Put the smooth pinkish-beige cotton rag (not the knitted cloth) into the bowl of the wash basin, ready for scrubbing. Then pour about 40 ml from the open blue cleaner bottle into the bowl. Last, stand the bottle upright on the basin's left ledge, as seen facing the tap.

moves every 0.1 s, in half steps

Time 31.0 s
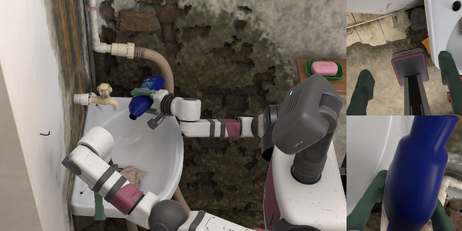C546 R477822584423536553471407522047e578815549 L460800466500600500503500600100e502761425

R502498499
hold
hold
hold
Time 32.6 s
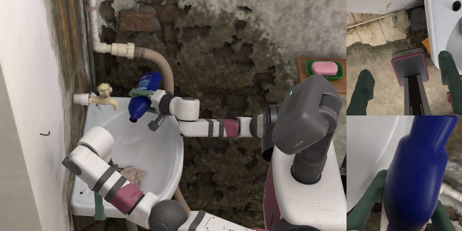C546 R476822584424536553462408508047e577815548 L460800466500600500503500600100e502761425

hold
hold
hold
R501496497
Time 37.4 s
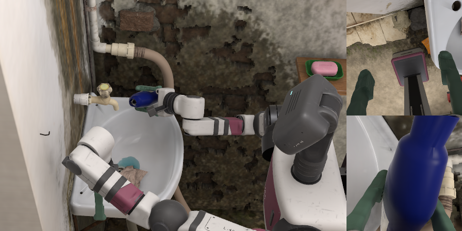C546 R479815578423536553505421561047e579814550 L460800466500600500503500600100e502761425

R505486464473508519500
R507488463473508519500
R506486461473508519500
R506486459473506519500
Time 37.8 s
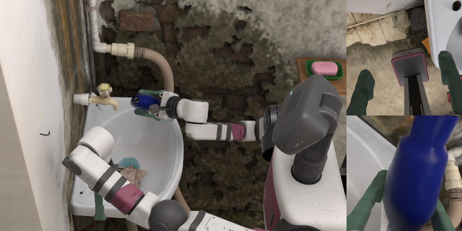C546 R480812570421535550520438576047e579818545 L460800466500600500503500600100e502761425

R504488460473506519500
R503488458473504519500
R500490451474498516500
R497490441475492514500
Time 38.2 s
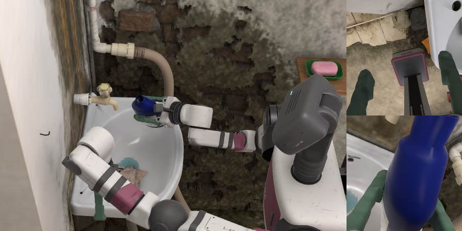C546 R480810560417533544530459586047e578823538 L460800466500600500503500600100e502761425

R491490433475486512500
R489492427476482509500
R487492423476478509500
R485492422476476509500
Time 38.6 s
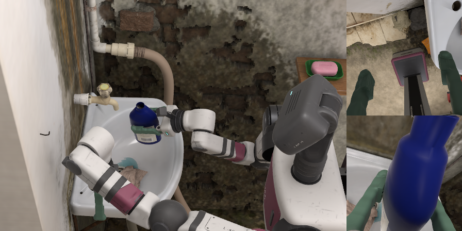C546 R478808544410533527521479595047e575828529 L460800466500600500503500600100e502761425

R482494421478474509500
R480494420479474508500
R470494422483476506500
R457496427487478505500
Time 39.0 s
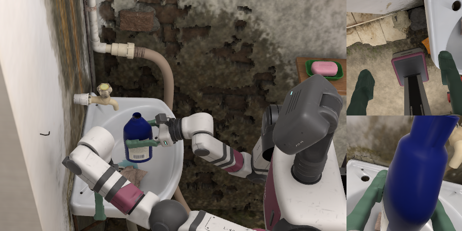C546 R473807527405530506505496600047e570831518 L460800466500600500503500600100e502761425

R443498430491480504500
R435498431494480500500
R426498432496480500500
R423500435497482499500
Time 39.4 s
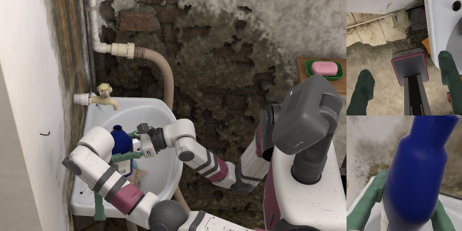C546 R458806512405528490490502599047e557831508 L460800466500600500503500600100e502761425

R430502441500486500500
R440504450500488500500
R456512463
R472518477
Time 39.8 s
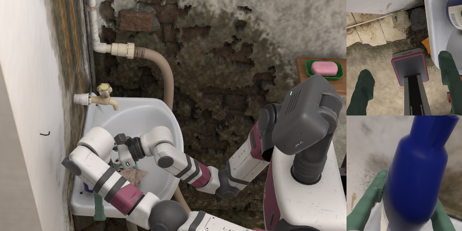C546 R444808501406528481481502598047e546827501 L460800466500600500503500600100e502761425

R487514490502498499500
R497504497
hold
hold
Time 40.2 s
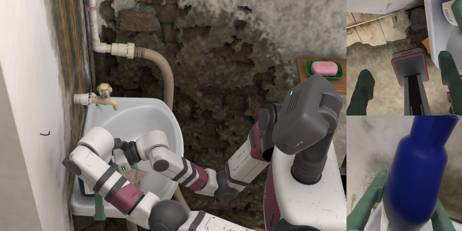C546 R442810500406528481481502598047e545827500 L460800466500600500503500600100e502761425

hold
hold
R503498501498500501500
hold
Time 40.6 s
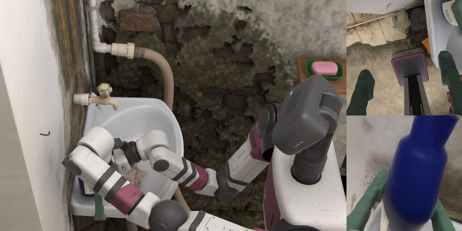C546 R442810500406528481481502598047e545827500 L460800466500600500503500600100e502761425

hold
R500498500
hold
hold
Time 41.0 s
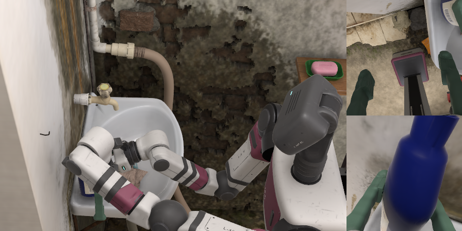C546 R442810500406528481480502598047e545827500 L460800466500600500503500600100e502761425

hold
hold
hold
hold
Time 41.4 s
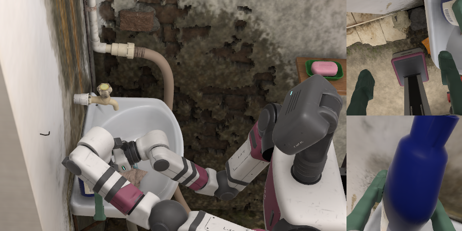C546 R442810500406528481481502598047e545827500 L460800466500600500503500600100e502761425

hold
hold
hold
hold
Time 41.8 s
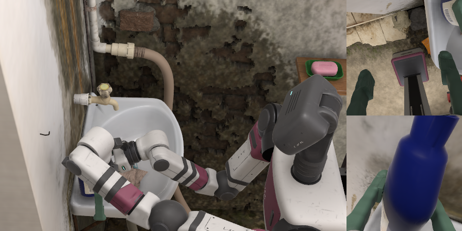C546 R442810500406528481480502598047e545827500 L460800466500600500503500600100e502761425

hold
hold
hold
hold
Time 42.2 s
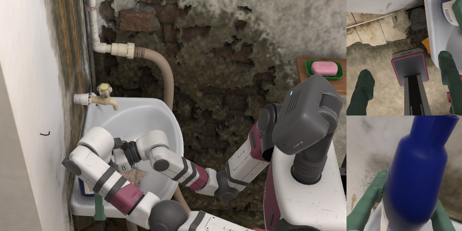C546 R442810500406528481480502598047e545827500 L460800466500600500503500600100e502761425

hold
hold
hold
hold
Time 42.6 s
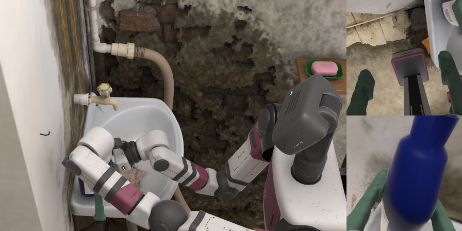C546 R442810500406528481480502598047e545827500 L460800466500600500503500600100e502761425

hold
hold
hold
hold
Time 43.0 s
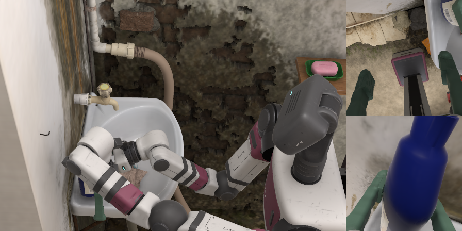C546 R442810500406528481480502598047e545827500 L460800466500600500503500600100e502761425

hold
hold
hold
hold
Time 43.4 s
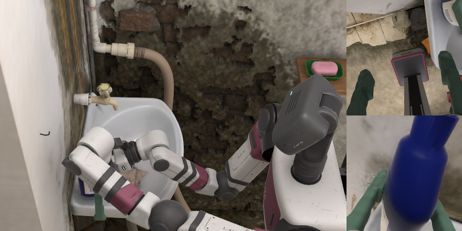C546 R442810500406528481480502598047e545827500 L460800466500600500503500600100e502761425

hold
hold
hold
hold
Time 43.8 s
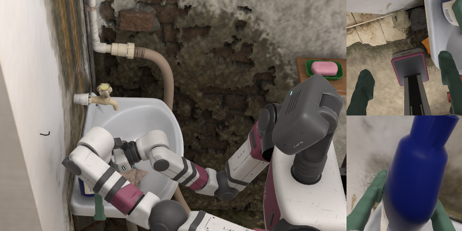C546 R442810500406528481480502598047e545827500 L460800466500600500503500600100e502761425

hold
hold
R499506498
R499512498
